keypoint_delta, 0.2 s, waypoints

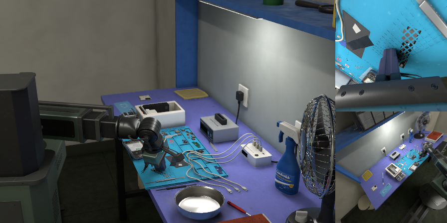R -37 745 1389, 16 92 35, -39 39 -84, 0. Camera 762, 0 36 93, 100 1 0

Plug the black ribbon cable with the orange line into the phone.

R502501492486499506488502496
